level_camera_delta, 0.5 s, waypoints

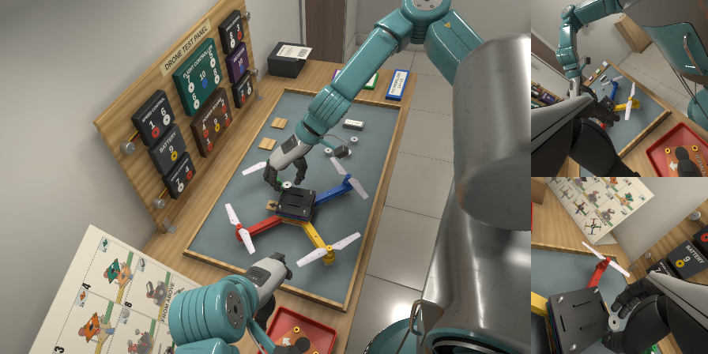R -21 674 565, 0 100 1, -98 1 -19, 30, tips 15 25 124, 24 69 125, 7 69 125. L -55 595 238, 0 100 0, -40 0 -92, 96, tips 15 12 123, 21 -104 125, 4 -106 125. Base. Camera 778, -8 75 66, 99 11 0

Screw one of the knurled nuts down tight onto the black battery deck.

R497502501499422500488t500505500i500491500m500493500 L500501500500500500500t500500500i500499500m500501500 B500500500
